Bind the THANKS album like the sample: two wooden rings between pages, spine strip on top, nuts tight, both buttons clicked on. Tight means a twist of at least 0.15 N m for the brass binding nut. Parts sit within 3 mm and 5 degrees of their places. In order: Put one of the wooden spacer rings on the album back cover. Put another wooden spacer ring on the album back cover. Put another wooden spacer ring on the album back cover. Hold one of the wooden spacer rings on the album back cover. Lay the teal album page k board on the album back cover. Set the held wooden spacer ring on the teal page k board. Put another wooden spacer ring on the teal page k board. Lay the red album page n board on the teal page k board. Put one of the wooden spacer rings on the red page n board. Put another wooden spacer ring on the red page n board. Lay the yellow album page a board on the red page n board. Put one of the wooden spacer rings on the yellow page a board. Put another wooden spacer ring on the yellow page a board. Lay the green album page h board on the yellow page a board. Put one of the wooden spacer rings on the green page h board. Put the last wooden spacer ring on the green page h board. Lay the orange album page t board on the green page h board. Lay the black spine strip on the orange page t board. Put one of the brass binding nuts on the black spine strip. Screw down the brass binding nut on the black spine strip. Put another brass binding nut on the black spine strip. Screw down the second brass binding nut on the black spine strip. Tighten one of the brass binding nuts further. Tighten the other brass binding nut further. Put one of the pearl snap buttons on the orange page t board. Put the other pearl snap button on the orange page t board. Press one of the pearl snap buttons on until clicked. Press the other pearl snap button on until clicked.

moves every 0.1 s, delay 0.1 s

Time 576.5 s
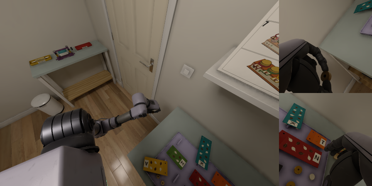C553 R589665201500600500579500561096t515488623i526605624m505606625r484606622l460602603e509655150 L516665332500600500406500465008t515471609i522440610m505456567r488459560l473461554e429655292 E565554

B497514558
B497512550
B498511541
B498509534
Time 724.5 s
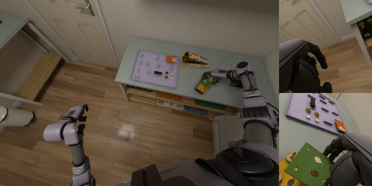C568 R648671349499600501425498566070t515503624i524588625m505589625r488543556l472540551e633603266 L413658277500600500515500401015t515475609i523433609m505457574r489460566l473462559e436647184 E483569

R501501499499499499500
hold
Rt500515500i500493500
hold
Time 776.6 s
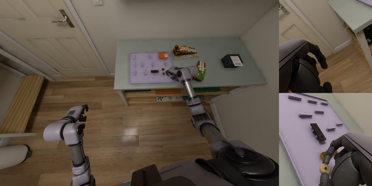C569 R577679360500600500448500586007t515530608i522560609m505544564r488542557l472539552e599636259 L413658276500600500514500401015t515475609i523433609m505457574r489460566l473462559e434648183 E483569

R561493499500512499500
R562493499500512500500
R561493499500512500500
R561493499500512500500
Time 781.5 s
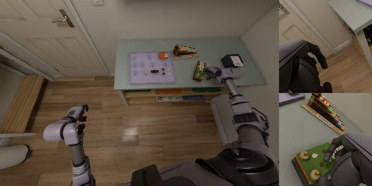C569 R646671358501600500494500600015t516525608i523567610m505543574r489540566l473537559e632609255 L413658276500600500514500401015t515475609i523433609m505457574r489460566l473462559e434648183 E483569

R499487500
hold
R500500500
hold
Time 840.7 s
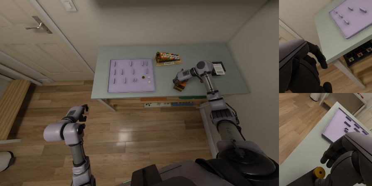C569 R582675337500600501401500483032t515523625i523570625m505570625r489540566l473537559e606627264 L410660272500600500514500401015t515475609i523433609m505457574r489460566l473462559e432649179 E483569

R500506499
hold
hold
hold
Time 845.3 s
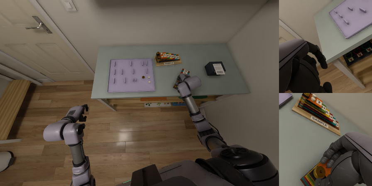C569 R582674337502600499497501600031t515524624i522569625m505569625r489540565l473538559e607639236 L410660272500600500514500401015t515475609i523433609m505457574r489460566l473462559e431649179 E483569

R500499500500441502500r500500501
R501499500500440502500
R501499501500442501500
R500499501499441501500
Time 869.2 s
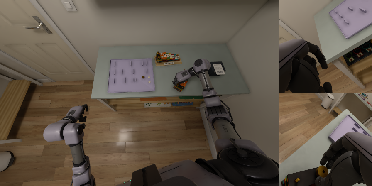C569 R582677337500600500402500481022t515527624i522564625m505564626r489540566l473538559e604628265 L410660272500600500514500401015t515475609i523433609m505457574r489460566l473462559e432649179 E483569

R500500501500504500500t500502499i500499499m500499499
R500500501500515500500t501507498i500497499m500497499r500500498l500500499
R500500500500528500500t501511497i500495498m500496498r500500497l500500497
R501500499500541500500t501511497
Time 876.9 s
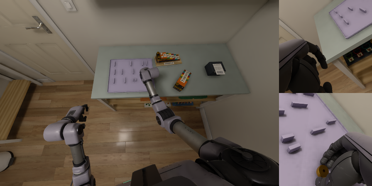C569 R509691362500600500454500589022t515528624i522565625m505565625r489540566l473538559e537638263 L410660272500600500514500401015t515475609i523433609m505457574r489460566l473462559e432649179 E483569

Rt500504500i500495500m500496500
Rt500502499i500499500m500499500
Rt501506498i500497499m500497499r500500499l500500499
Rt501512496i500495498m500496498r500500497l500500497
Rt501513497i500494498m500495498
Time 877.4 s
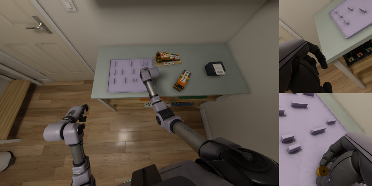C569 R509691362500600500454500589018t515530624i522563625m505563625r489540565l473538558e538638263 L410660272500600500514500401015t515475609i523433609m505457574r489460566l473462559e432649179 E483569

Rt501512497i499493498m500494498r500500497
Rr500500497l500500498
Rl500500498
Rr500500497l500500498
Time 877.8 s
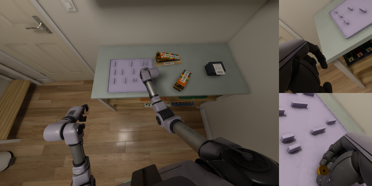C569 R509691362500600500454500589017t515530624i522563625m505562625r489540561l473538556e538638263 L410660272500600500514500401015t515475609i523433609m505457574r489460566l473462559e432649179 E483569

Rl500501498
Rt501510497i500495498m500495498r500501497l500501498
Rt501508498i500496499m500496499r500501497l500501498
Rl500501498
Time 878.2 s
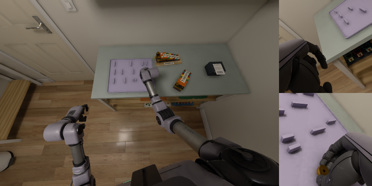C569 R509691362500600500454500589017t515530624i522563625m505562625r488541557l473539553e538638263 L410660272500600500514500401015t515475609i523433609m505457574r489460566l473462559e432649179 E483569

Rr500501498
Ri500495499m500496498l500501499
R500497500
R500491500
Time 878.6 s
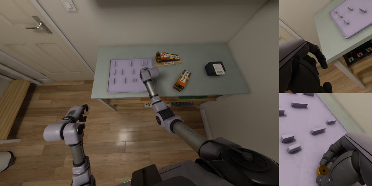C569 R509691362500600500454500589018t515530624i522563625m505562625r488542556l472540551e537638263 L410660272500600500514500401015t515475609i523433609m505457574r489460566l473462559e432649179 E483569

R506484498500497500500
R517479494500492500500
R533478488500485500500
R547479482500478500500
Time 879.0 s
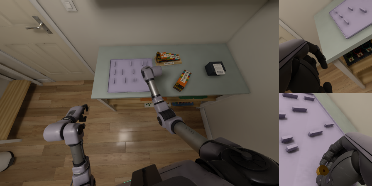C569 R516683360500600500445500584018t515530624i522563625m505562625r488542556l472540551e543641262 L410660272500600500514500401015t515475609i523433609m505457574r489460566l473462559e432649179 E483569

R556479479499473500500t501510497i500494498m500495498r500501500
R559480478499472500500t501511497m500494498
R559479478499472500500i499493498
R560480477499471500500
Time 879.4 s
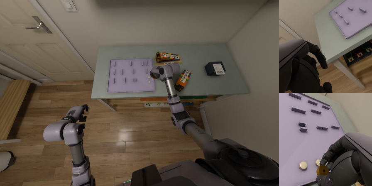C569 R538675351501600501418500557017t515530624i522563625m505562625r488543556l472540551e569643261 L410660272500600500514500401015t515475609i523433609m505457574r489460566l473462559e431649179 E483569

R560481477499471501500t501512497
R561483477499471501500
R562487477499471500500
R562492477499471500500
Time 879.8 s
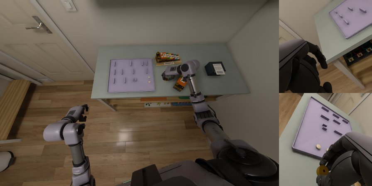C569 R562668342501600501402500520017t515530624i522563625m505562625r488543556l472540551e598634261 L410660272500600500514500401015t515475609i523433609m505457574r489460566l473462559e431649179 E483569

R562496477499470501500
R560498477499471501500
R550499482499477500500
R535501487499484500500
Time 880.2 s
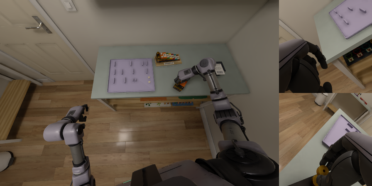C569 R585667333500600501402500482017t515530624i522563625m505562625r488543556l472540551e615622260 L410660272500600500514500401015t515475609i523433609m505457574r489460566l473462559e431649179 E483569

R522501492499490500500
R512500495499494500500t501510497i500495498m500495498
R507499498t501507498i500496499m500496498l500501499
R503500499500499500500
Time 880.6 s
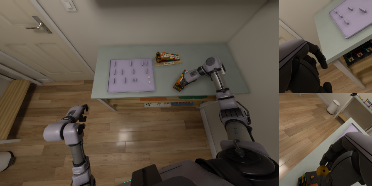C569 R592667330500600500404500472017t515530624i522563625m505562625r488543556l472540551e617620261 L410660272500600500514500401015t515475609i523433609m505457574r489460566l473462559e432649179 E483569

Rt501508498
hold
hold
R499511500
R498521499
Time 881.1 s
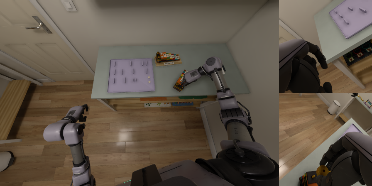C569 R592667330500600500404500471018t515530624i522563625m505562625r488543556l472541550e617621261 L410660272500600500514500401015t515475609i523433609m505457574r489460566l473462559e432649179 E483569

R498522498
R499515499
R501510501
R500507501
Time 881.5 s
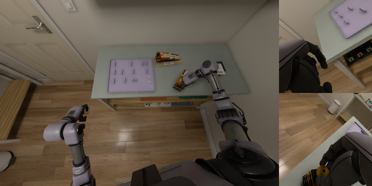C569 R592676330500600500404500471018t515530624i522563625m505562625r488543556l472541550e613624260 L410660272500600500514500401015t515475609i523433609m505457574r489460566l473462559e432649179 E483569

R500504500
hold
hold
R500500500500511499500
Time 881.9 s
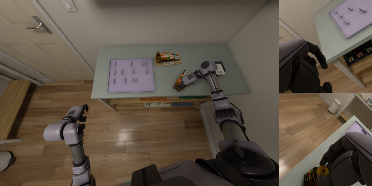C569 R592677330500600500404500471018t515530624i522563625m505562625r488543556l472541550e613624260 L410660272500600500514500401015t515475609i523433609m505457574r489460566l473462559e432649179 E483569

R500499500500524499500
R502499501500541500500
R503500502500553500500t501510497i500495498
R502500502501557500500t502511497i500494498m500495498
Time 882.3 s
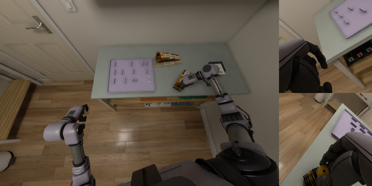C569 R592677330501600499401501511018t515530624i522563625m505562625r488543556l472541550e625618249 L410660272500600500514500401015t515475609i523433609m505457574r489460566l473462559e432649179 E483569

R501500501501554500500t502512497
R500500501501550501500
R499499502502549501500
R498499501502549501500
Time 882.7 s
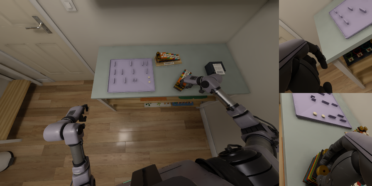C569 R593677331501600499435502576017t515530624i522563625m505562624r488543556l472541550e632614236 L410660272500600500514500401015t515475609i523433609m505457574r489460566l473462559e432649179 E483569

R498500501501554500500
R499500501501559499500
R500499502501563499500
R500499501501564499500
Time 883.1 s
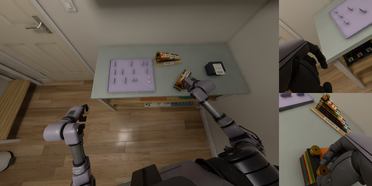C569 R592677331500600500506500600017t515530624i522563625m505562624r488543556l472541550e614635229 L410660272500600500514500401015t515475609i523433609m505457574r489460566l473462559e432649179 E483569

R500499501500562499500
R500500501500562499500
R499499501500556499500
R499499501499548499500
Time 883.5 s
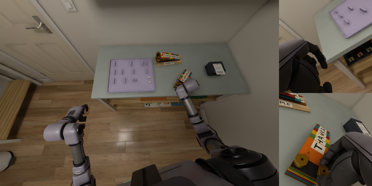C569 R593677331499600501580500560017t515530624i522563625m505562624r488543556l472541550e585648239 L410660272500600500514500401015t515475609i523433609m505457574r489460566l473462559e432649179 E483569

R499499500499530499500
hold
Rt502509498m500496499
Rt502507498i500495499m500497499
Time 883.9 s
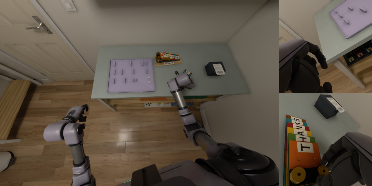C569 R592677331500600500596500529017t515530624i522563625m505562625r488543556l472541550e579648244 L410660272500600500514500401015t515475609i523433609m505457574r489460566l473462559e432649179 E483569

hold
hold
Rt501508498
Rt501505499i500497499m500498499
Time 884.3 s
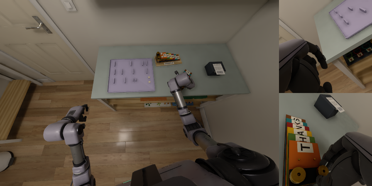C569 R592677331500600500596500529018t515530624i522563625m505562625r488543556l472541550e579648245 L410660272500600500514500401015t515475609i523433609m505457574r489460566l473462559e432649179 E483569

R501500500t500501500i500499500m500499500
Rt500499500i500501500m500501500
R501499500
R500498500500499500500t500499500i500501500m500502500
R500497500500498500500i500501500
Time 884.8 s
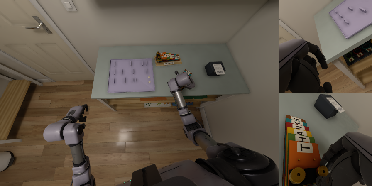C569 R593677331500600500596500529021t515527624i522564625m505563625r488543556l472541550e579648245 L410660272500600500514500401015t515475609i523433609m505457574r489460566l473462559e432649179 E483569

R500496499500493500500t500497500i500504500m500504500
R500494499500482500500t500496500i501506500m500505500r500498504l500498503
R500494500500468500500m500505500r500497506l500499504
R501496500500454500500t500499500r500497507l500499504
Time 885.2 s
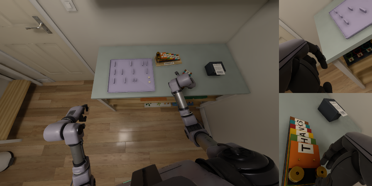C569 R592675331500600500589500545029t514524625i522568625m505568625r488542558l472539552e585648240 L410660272500600500514500401015t515475609i523433609m505457574r489460566l473462559e432649179 E483569

R501499500500444500500r500499506l500499505
R501500499500439500500r500500504
R500500499500439501500r500500503l500499504
R499499499500438501500
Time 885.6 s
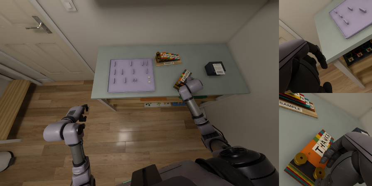C569 R593674331501600500520500598031t515524624i523570625m505570625r489540565l473538558e614635230 L410660272500600500514500401015t515475609i523433609m505457574r489460566l473462559e431649179 E483569

R499499499500441502500
R499499500500445502500
R501499500500451502500
R501500501499455501500
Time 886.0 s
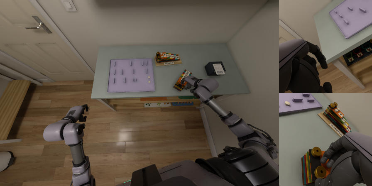C569 R592674331501600500454501589031t515524624i523570625m505570625r489540566l473538559e634612235 L410660272500600500514500401015t515475609i523433609m505457574r489460566l473462559e432649179 E483569

R501500501499455500500
R501499501500453501500
R500499500500448501500
R500499500499443501500
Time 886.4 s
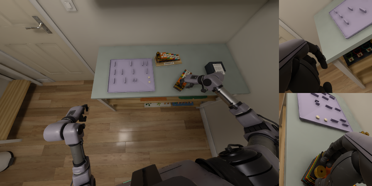C569 R593674331501600500410501543031t515524624i523570625m505570625r489540566l473538559e630613246 L410660272500600500514500401015t515475609i523433609m505457574r489460566l473462559e432649179 E483569

R498500500499447501500
R498501500499459501500
R499505499499474500500
R499508500499486500500
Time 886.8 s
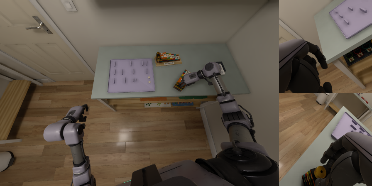C569 R593675331500600501403500475031t515524624i523570625m505570625r489540566l473538559e615623260 L410660272500600500514500401015t515475609i523433609m505457574r489460566l473462559e432649179 E483569

R500507500
hold
hold
hold
